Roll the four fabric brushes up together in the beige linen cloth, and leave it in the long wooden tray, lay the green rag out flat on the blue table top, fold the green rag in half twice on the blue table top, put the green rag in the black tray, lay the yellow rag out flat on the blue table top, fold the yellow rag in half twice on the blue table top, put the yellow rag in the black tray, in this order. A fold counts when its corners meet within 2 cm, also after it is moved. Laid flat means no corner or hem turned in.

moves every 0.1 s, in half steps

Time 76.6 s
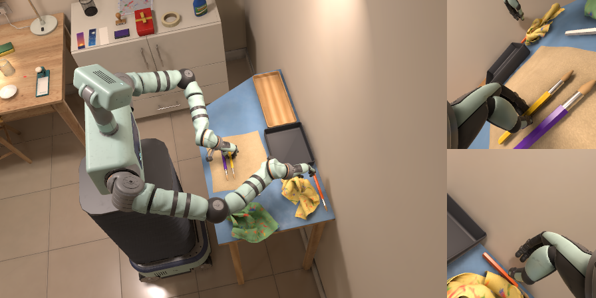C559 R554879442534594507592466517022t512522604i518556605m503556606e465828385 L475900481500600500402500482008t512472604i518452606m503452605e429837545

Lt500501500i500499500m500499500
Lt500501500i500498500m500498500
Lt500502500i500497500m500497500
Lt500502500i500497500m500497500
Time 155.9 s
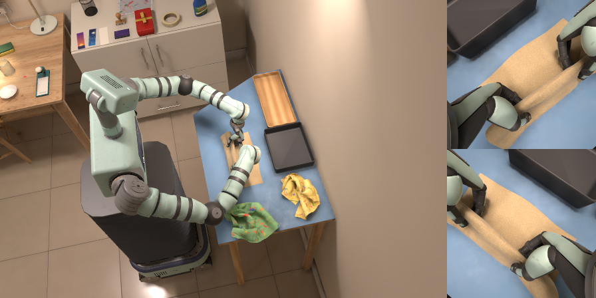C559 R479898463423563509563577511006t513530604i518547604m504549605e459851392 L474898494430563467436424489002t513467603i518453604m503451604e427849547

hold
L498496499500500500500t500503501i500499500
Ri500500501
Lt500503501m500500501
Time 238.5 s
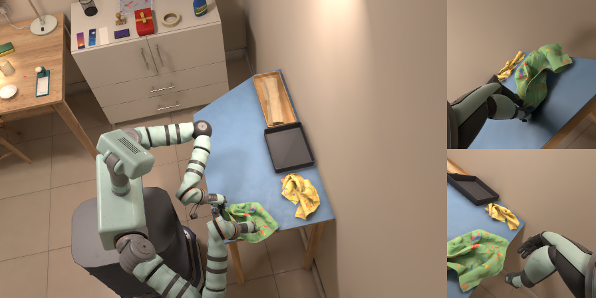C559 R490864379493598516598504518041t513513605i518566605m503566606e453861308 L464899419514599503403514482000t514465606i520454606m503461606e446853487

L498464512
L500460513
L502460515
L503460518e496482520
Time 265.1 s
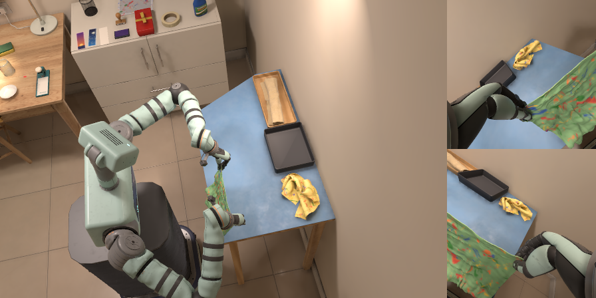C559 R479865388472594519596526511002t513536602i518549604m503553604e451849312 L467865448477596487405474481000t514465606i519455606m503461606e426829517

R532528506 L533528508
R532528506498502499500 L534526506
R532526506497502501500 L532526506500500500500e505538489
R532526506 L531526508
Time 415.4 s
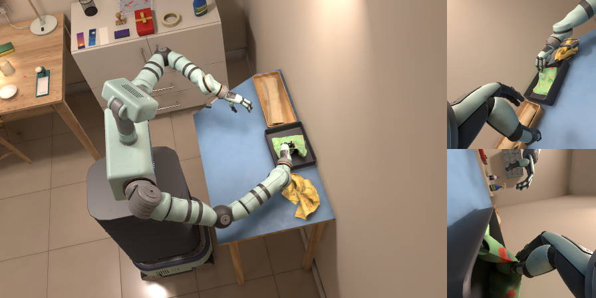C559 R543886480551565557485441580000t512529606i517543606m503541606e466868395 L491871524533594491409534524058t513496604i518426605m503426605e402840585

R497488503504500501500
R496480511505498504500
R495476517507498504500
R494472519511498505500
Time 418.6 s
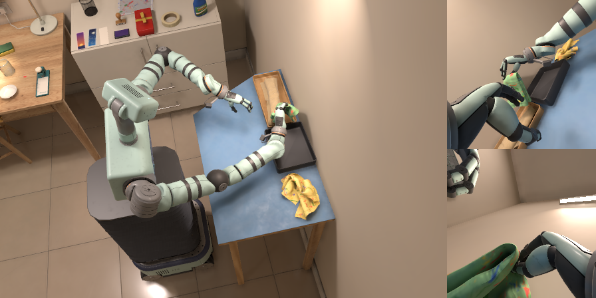C559 R537857516539529587494406534000t512529606i517543606m503541606e463859429 L491871524533594491409534524058t513496604i518426605m503426605e402841585

R495502494
R495510494
R496514492498500499500
R496518492494500498500
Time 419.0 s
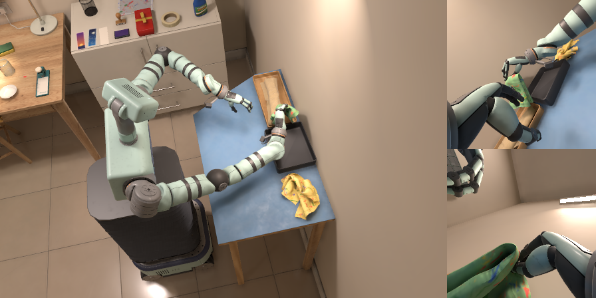C559 R537860516539529587494406534000t512529606i517543606m503541606e463859430 L491871524533594491409534524058t513496604i518426605m503426605e402841585

R495522490494500498500
R495520488494500498500
R497520484492500500500
R497518482490498499500
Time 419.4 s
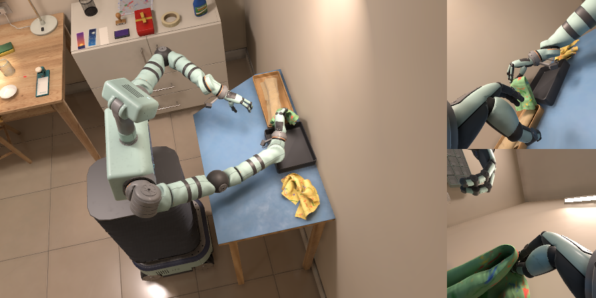C559 R537866514540534585493408539000t512529606i517543606m503541606e463860428 L491871524533594491409534524058t513496604i518426605m503426605e402841585

R497518482488498498500
R497518482488498498500
R498518480488498498500
R498516480485498500500
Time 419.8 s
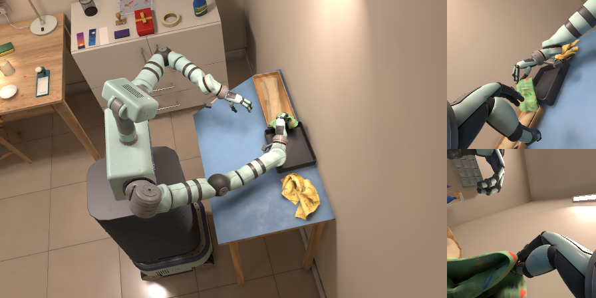C559 R537871511539541583491413548000t512529606i517543606m503541606e464861425 L491871524533594491409534524058t513496604i518426605m503426605e402841585

R498516480485498500500
R498516479485498500500
R498516479485496500500
R500514479486496498500
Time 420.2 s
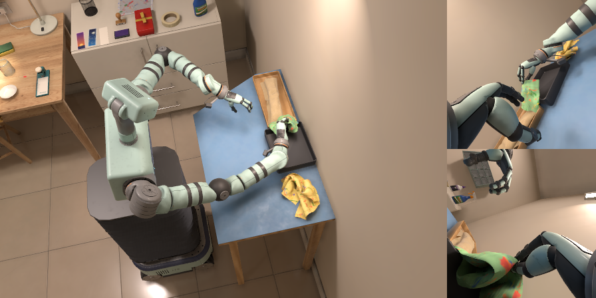C559 R538876507537550578490419557000t512529606i517543606m503541606e465862421 L491871524533594491409534524058t513496604i518426605m503426605e402841585

R500514481486498498500
R498514480484500499500e508496480
R498514480484500497500e509496478
R498514479486500498500
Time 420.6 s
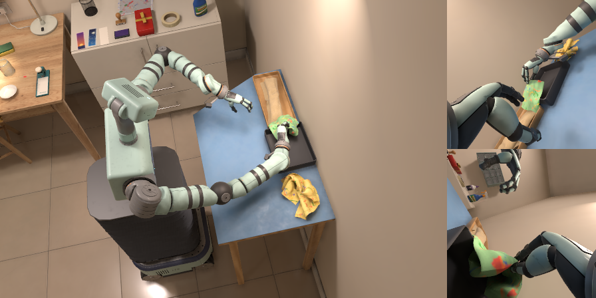C559 R538880503537558573488425565000t512529606i517543606m503541606e466862417 L491871524533594491409534524058t513496604i518426605m503426605e402840585

R498516479484500497500
R497516482484500497500
R499516483484500497500
R499514483484500497500
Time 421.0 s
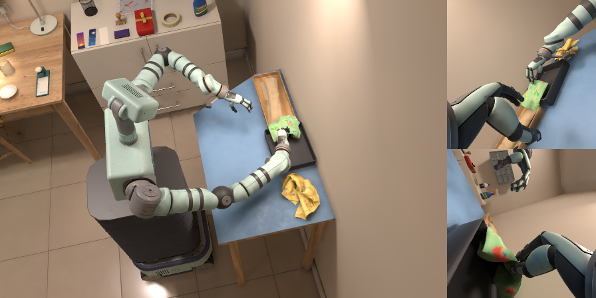C559 R539885499539566564486435575000t512529606i517543606m503541606e467863413 L491871524533594491409534524058t513496604i518426605m503426605e402841585

R498514485484500497500
R498514487484500497500
R498514487484500497500
R500512487486500498500
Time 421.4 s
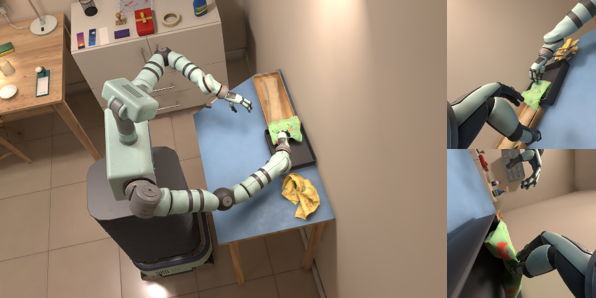C559 R539890496541572556485445582000t512529606i517543606m503541606e468862410 L491871524533594491409534524058t513496604i518426605m503426605e402841585

R499508491490500499500
R496506492494500500500
R497500495496500499500
hold
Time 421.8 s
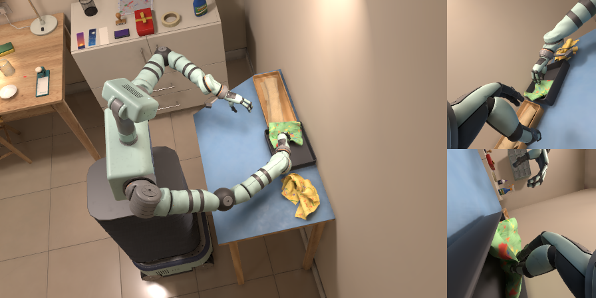C559 R540892495541575552485450585000t512529606i517543606m503541606e469861410 L491871524533594491409534524058t513496604i518426605m503426605e402841585

R497496497
hold
hold
R497500495498500499500
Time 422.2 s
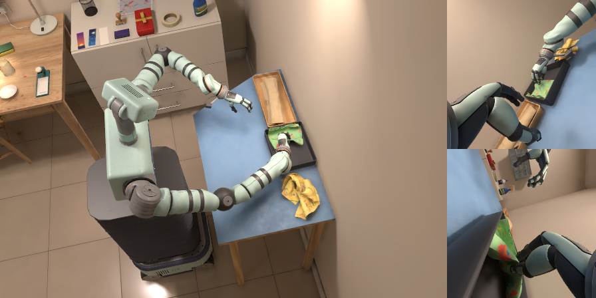C559 R540892495541575551484450585000t512529606i517543606m503541606e469861410 L491871524533594491409534524058t513496604i518426605m503426605e402841585

R499504491496498501500
R498506487491498501500
R498506485491498501500
R499506483492500500500
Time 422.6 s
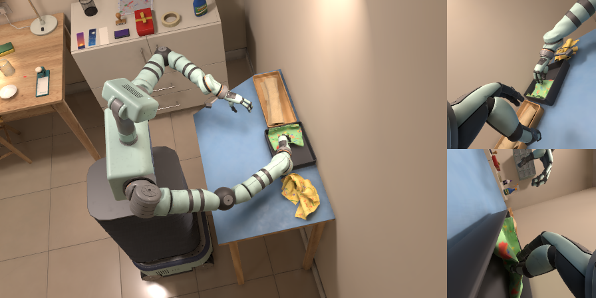C559 R540894492540578547484455588000t512529606i517543606m503541606e469860410 L491871524533594491409534524058t513496604i518426605m503426605e402841585

R499506483492500500500
R500504481493498502500
R500502481493498502500
R500502479
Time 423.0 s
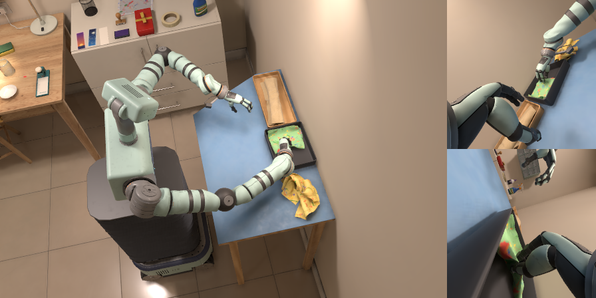C559 R541896489539581543483460590000t512529606i517543606m503541606e470859409 L491871524533594491409534524058t513496604i518426605m503426605e402841585

R500502479497500501500
R501500477497500501500
R501500477496500501500
R501498477
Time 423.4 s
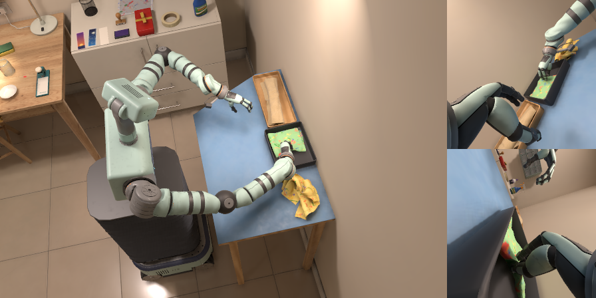C559 R542897484539582541484462591000t512529606i517543606m503541606e470859406 L491871524533594491409534524058t513496604i518426605m503426605e402841585

R500496479498500499500
R500496479498500499500
R501496477496500499500
R500496479
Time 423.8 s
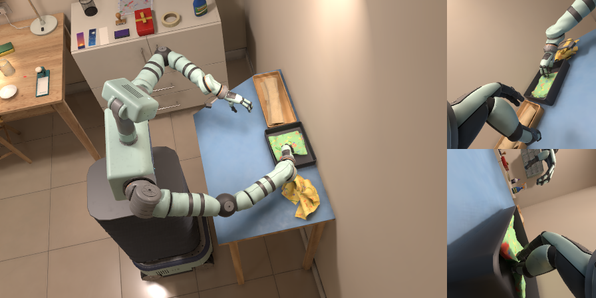C559 R543897480539583539483464592000t512529606i517543606m503541606e471859403 L491871524533594491409534524058t513496604i518426605m503426605e402841585

R499496483498500499500
R500496485498500499500
R499496489498500499500
R498496493
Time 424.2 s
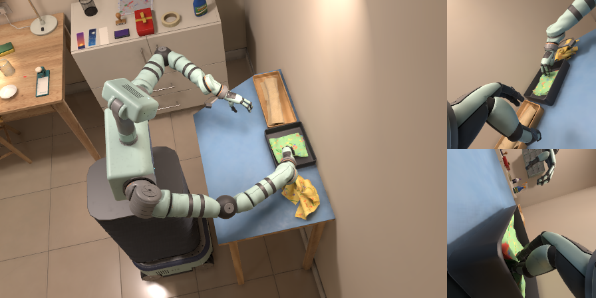C559 R543897478539583538483465592000t512529606i517543606m503541606e471859401 L491871524533594491409534524058t513496604i518426605m503426605e402841585

hold
hold
hold
R496482501502500501500
R494468505504500499500
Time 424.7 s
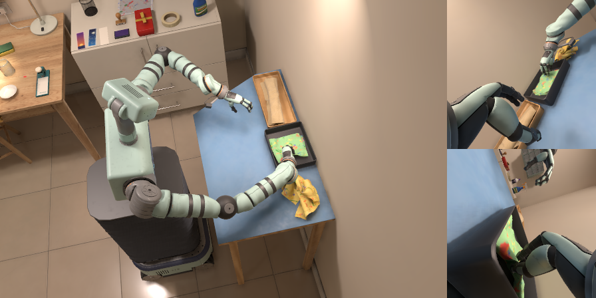C559 R543895478539583539483465592000t512529606i517543606m503541606e471859401 L491871524533594491409534524058t513496604i518426605m503426605e402841585

R493458508507500498500
R495452511509502499500e507486492
R494448513507502498500
R494444513505500497500
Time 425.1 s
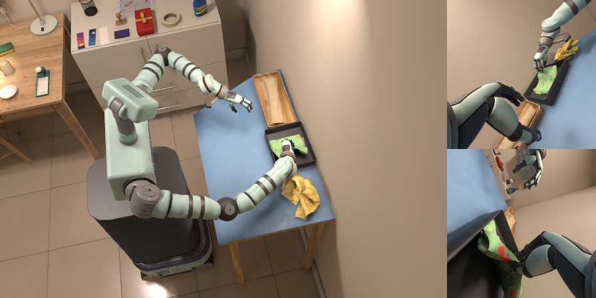C559 R542885481541581543484460590000t512529606i517543606m503541606e472856398 L491871524533594491409534524058t513496604i518426605m503426605e402841585

R493442515
R493440515503502499500
R493440517501502498500
R492440518499500497500
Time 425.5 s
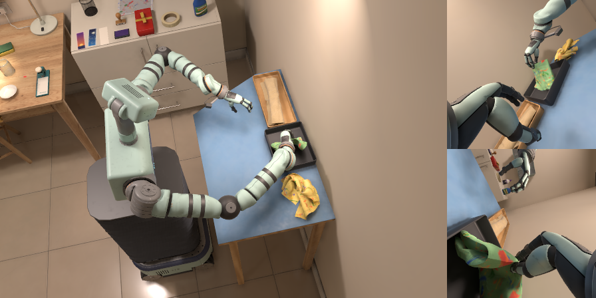C559 R542874485542580543484460590000t512529606i517543606m503541606e474851397 L491871524533594491409534524058t513496604i518426605m503426605e402841585

R491440516499500497500
R491442514499500497500
R491446508496500499500
R489448501494500498500
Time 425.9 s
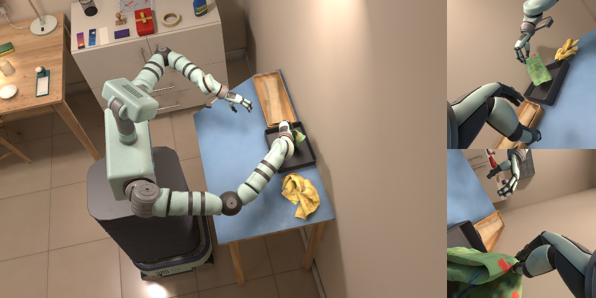C559 R540861488543580541483462591000t512529606i517543606m503541606e476844398 L491871524533594491409534524058t513496604i518426605m503426605e402841585

R482448490492500498500e507458483
R471450478490500499500
R464456468488500498500
R459466462486500498500
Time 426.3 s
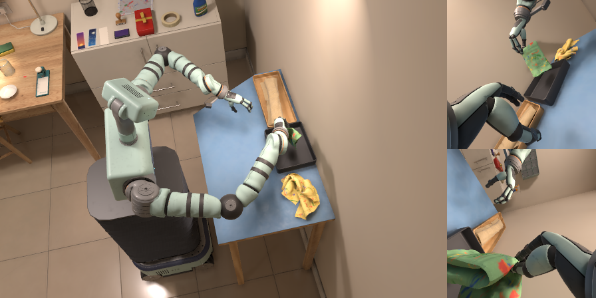C559 R534851483545583534483471594000t512529606i517543606m503541606e477834390 L491871524533594491409534524058t513496604i518426605m503426605e401840585

R462478461488498498500
R466490462492498500500
R468498461492500500500
R469498457492500500500
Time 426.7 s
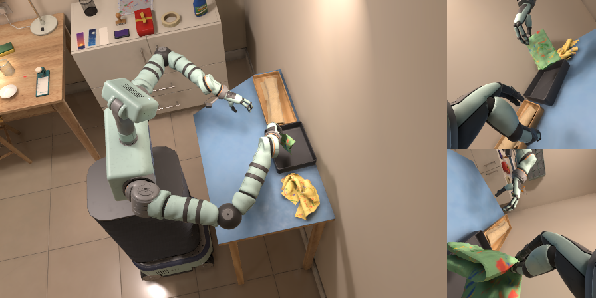C559 R528850475546584529483477596000t512529606i517543606m503541606e476830380 L491871524533594491409534524058t513496604i518426605m503426605e402841585

R470498455494500500500
R471498453496500501500
R471498451494498498500
R472498449494498498500
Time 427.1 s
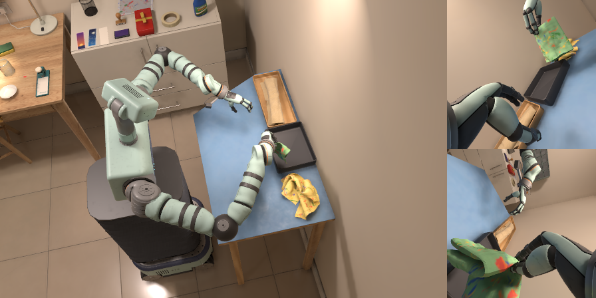C559 R521850464547585525482482597000t512529606i517543606m503541606e473829369 L491871524533594491409534524058t513496604i518426605m503426605e402840585

R472498447496500501500
R471498447496500501500
R473498445496500501500
R473498445496500501500
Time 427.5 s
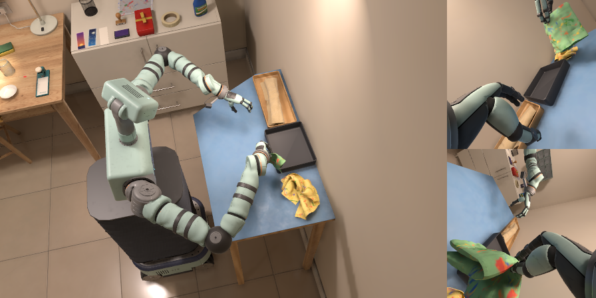C559 R515850452547586522482485597000t512529606i517543606m503541606e467827358 L491871524533594491409534524058t513496604i518426605m503426605e402841585

R473498445496500501500
R476500444496500499500
R476500444496498499500
R476498444496498501500e464484460
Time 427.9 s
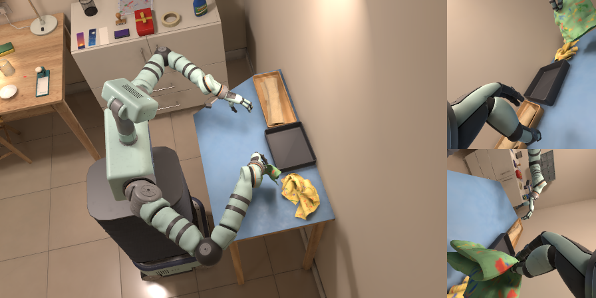C559 R510851439548586520482488598000t512529606i517543606m503541606e460826348 L491871524533594491409534524058t513496604i518426605m503426605e402841585

R477498445496500501500
R479500447496500501500
R479500447496500501500
R479500447
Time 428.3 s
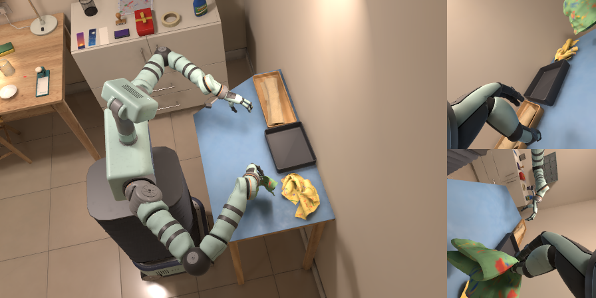C559 R506851427548586517482491598000t512529606i517543606m503541606e451822339 L491871524533594491409534524058t513496604i518426605m503426605e402841585

R479500445496500499500
R480500443
R481500442497500501500
R481500440497500501500
